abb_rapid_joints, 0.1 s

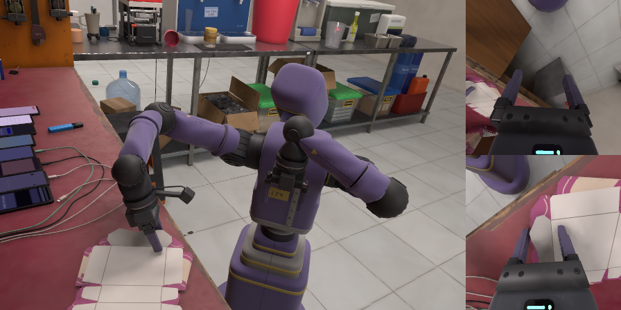R joints -31 125 39 83 136 -81 82, 408 -252 829, -7 34 -94, 94 34 5, 46. L joints 121 14 -64 109 117 -111 105, 277 -7 915, 0 0 -100, 0 100 0, 68. Torso joints 144. Camera 993 -3 1400, -86 -16 -48, -25 96 12
T_ROB_R: MoveAbsJ [-31.0,125.2,39.0,83.4,136.2,-81.5,82.2], vmax, fine, tool0;
T_ROB_R: g_MoveTo 46.1;
T_ROB_L: MoveAbsJ [121.3,13.5,-64.3,109.1,117.5,-110.9,104.7], vmax, fine, tool0;
T_ROB_L: g_MoveTo 68.0;
Set_torso [144.4];

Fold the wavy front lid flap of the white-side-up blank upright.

T_ROB_R: MoveAbsJ [-33.7,128.9,39.0,79.0,138.0,-84.7,81.8], vmax, fine, tool0;
T_ROB_R: g_MoveTo 43.3;
T_ROB_L: MoveAbsJ [121.3,13.5,-64.3,108.9,117.5,-111.0,104.6], vmax, fine, tool0;
